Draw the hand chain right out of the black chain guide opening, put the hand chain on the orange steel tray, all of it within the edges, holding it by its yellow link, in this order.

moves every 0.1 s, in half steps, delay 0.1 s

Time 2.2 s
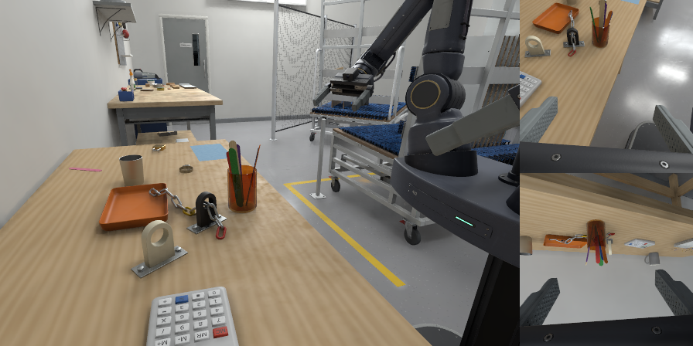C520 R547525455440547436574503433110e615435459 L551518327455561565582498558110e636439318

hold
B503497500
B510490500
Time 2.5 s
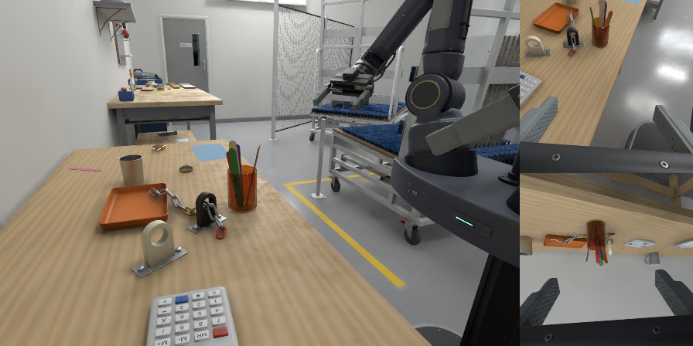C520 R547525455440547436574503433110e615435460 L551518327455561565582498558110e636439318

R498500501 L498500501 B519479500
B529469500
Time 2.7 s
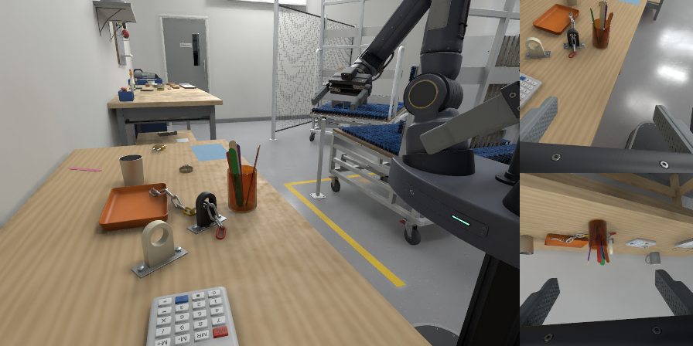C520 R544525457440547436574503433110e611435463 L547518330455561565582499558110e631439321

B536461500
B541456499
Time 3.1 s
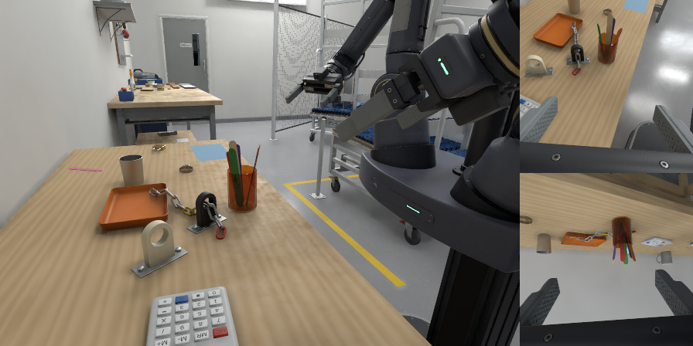C520 R523525472440547436574503433110e591435476 L527518344455561565582498558110e611439334

B540458500
L504498499 B535463500
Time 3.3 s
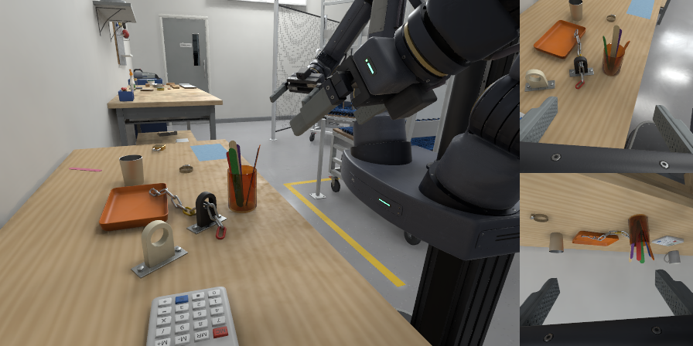C520 R512525479440547436574503433110e581435483 L516518351455561565582498558110e601439341

B529469500
B519479500
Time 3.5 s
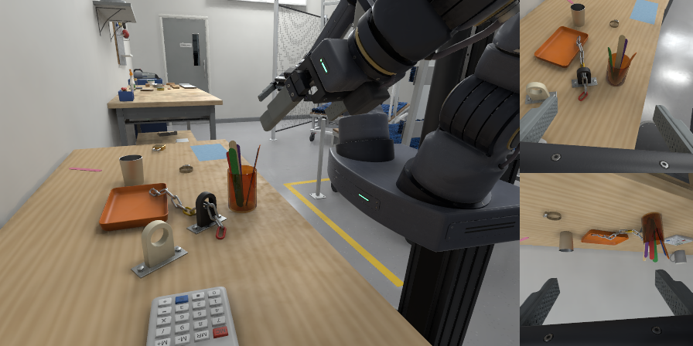C520 R506525483440547436574503433110e576435486 L509518355455561565582498558110e597439344

B510490500
hold
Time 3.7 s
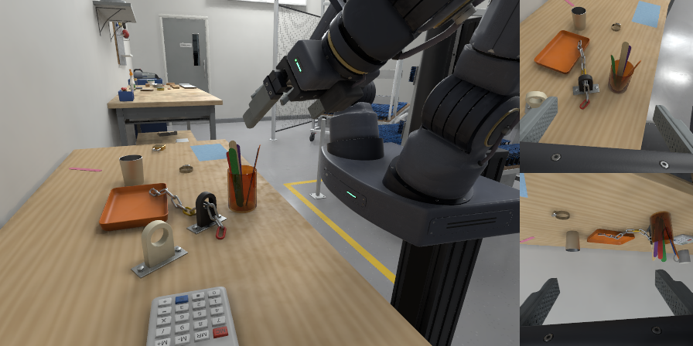C520 R502525487440547436574503433110e571435490 L505518359455561565582498558110e591439348

hold
hold
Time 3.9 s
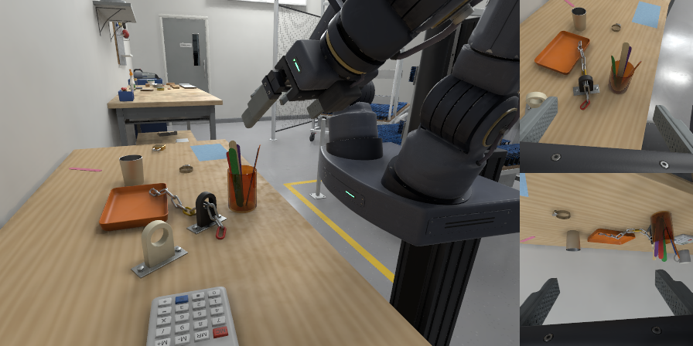C520 R502525486440547436574503433110e570435490 L506518358455561565582498558110e591439349

hold
hold
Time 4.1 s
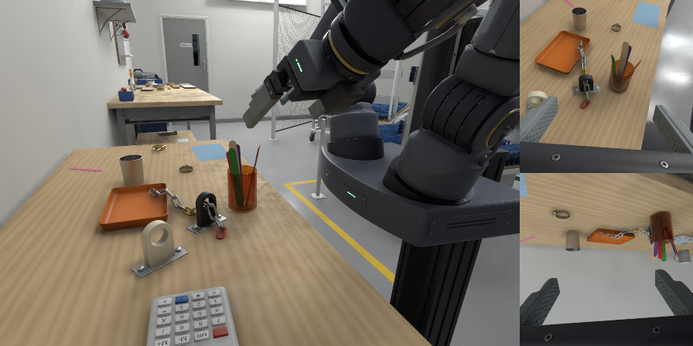C520 R502525486440547436574503433110e570435490 L505518358455561565582498558110e590439348

hold
hold
R489502486503494500494
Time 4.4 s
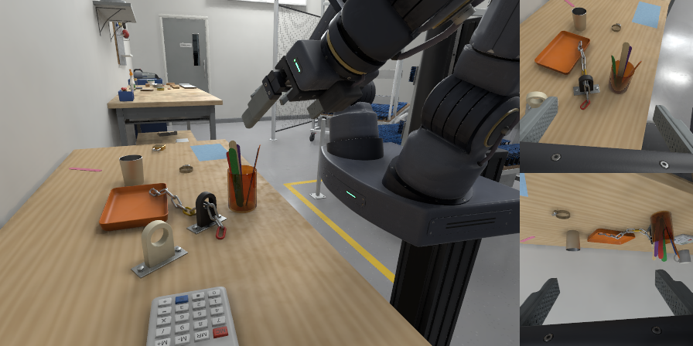C520 R502525486440547436574503433110e570435490 L505518358455561565582498558110e590439348

R475506469508486501482
R459510451513478500500
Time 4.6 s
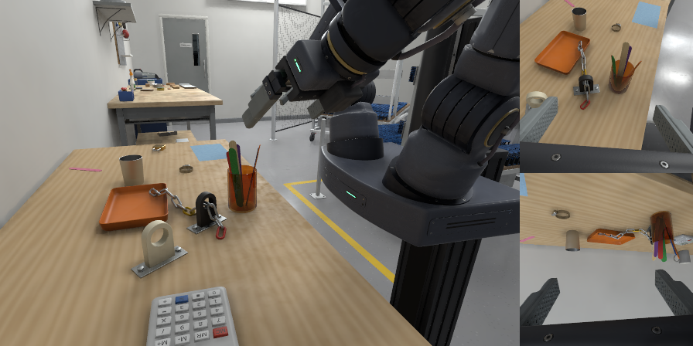C520 R501525485441548435575503434110e570435491 L505518358455561565582498558110e590439348

R446512436516472500473
R434516420518466501500
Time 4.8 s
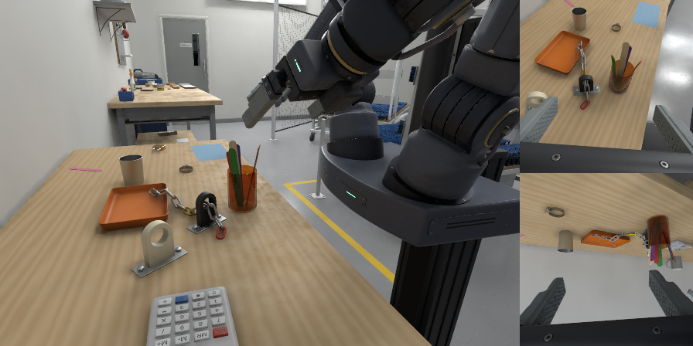C520 R497526480446551433580506440092e569435493 L505518358455561565582498558110e590439348

R426520411521462501483
R428522407522462503500
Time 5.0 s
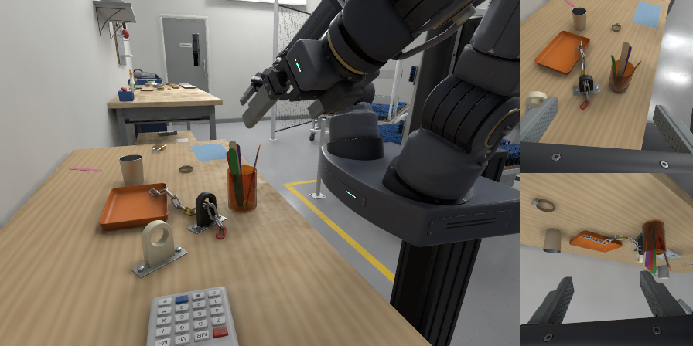C520 R490528472454555430586510451076e566436498 L505518358455561565582498558110e590439348

R429524401522460503490
R433526400522460503500
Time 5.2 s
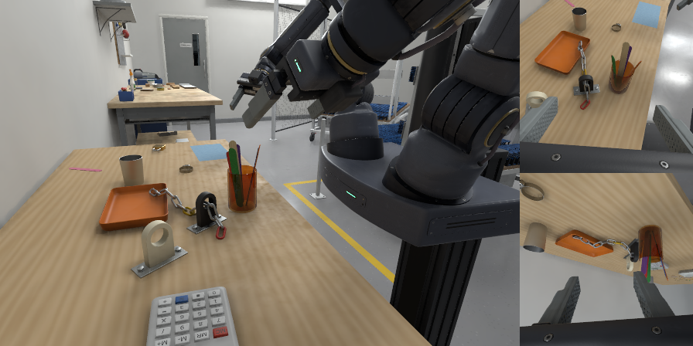C520 R481531459466562429594515468054e553440508 L505518358455561565582498558110e590439348

R437528402522460503496
R443530397522460503500
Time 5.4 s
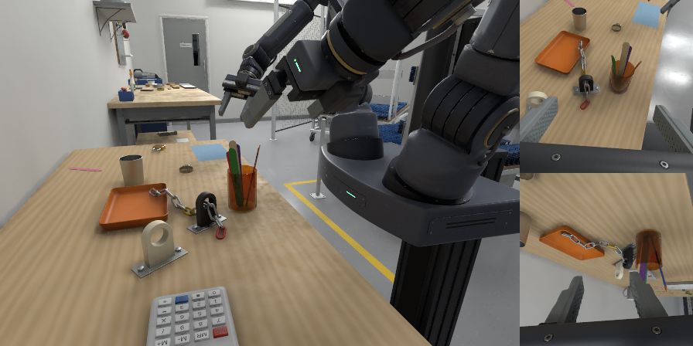C520 R476534452474566430596517480052e547442510 L505518358455561565582498558110e590439348

R449534395522460503496
R455540393524460501500
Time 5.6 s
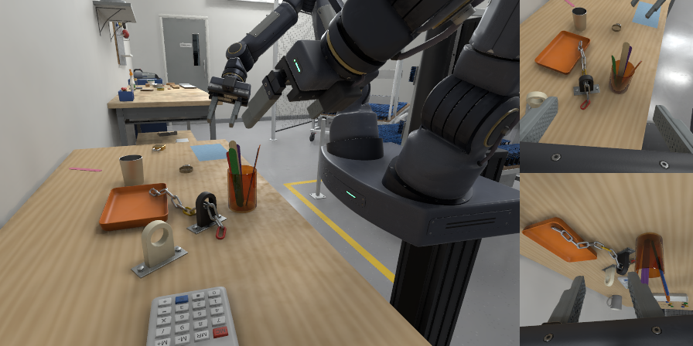C520 R468538438486573433598519499044e528449507 L505518358455561565582498558110e591439348

R464544393524460501496
R470548396522462503500
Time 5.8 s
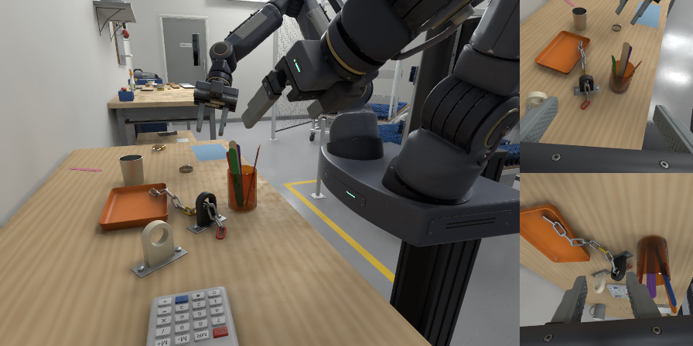C520 R465541430493577436598519511044e522451504 L505518358455561565582498558110e591439348

R475550402522464503500
R483552414520466502500
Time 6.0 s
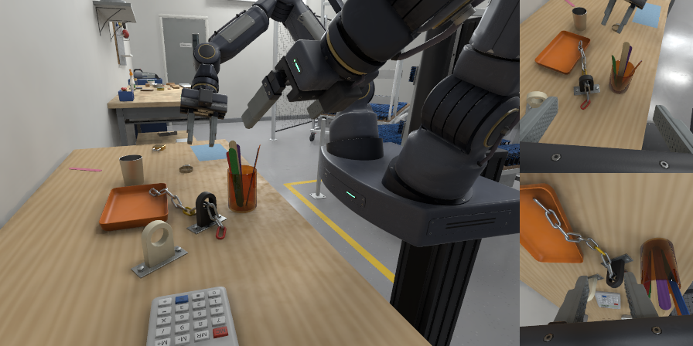C520 R461546418501582442595518527040e511455495 L505518358455561565582498558110e591439348

R489550429517470502500
R497552438515472503500
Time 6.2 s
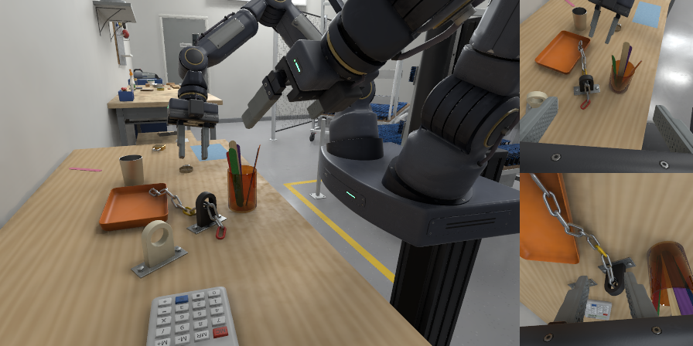C520 R459551409508586449590515540040e504460484 L505518358455561565582498558110e591439348

R503552446514476502500
R506544462511482501500
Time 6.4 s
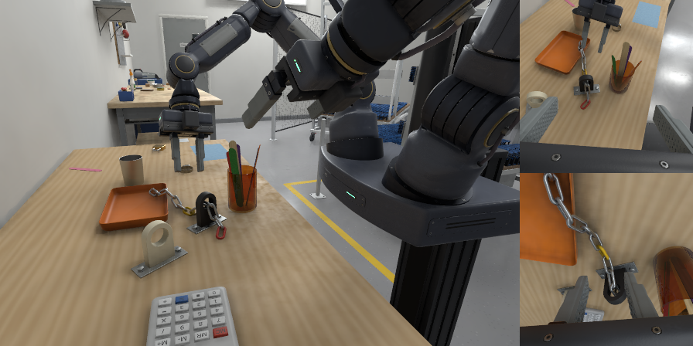C520 R459558400513589457584513552040e498466472 L505518358455561565582498558110e591439349

R506534475508486501500
R506516488504492502500
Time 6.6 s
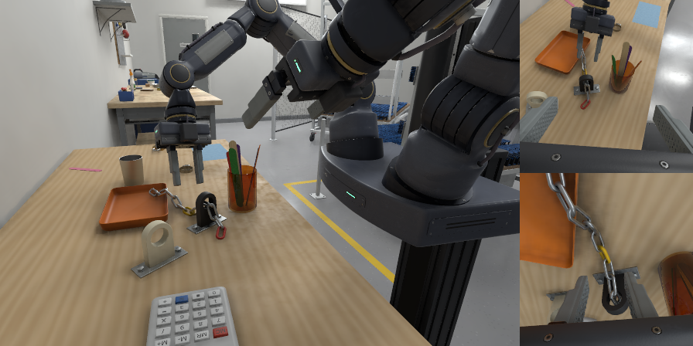C520 R459563397516591461581511558040e496469468 L505518358455561565582498558110e591439348

R503504498
hold
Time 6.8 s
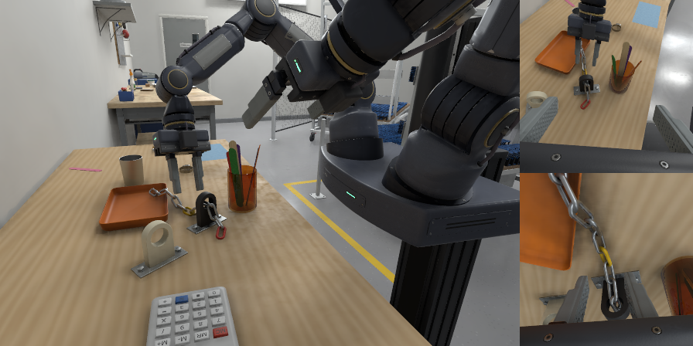C520 R460564395516591463580510560040e496470467 L505518358455561565582498558110e591439349

hold
hold
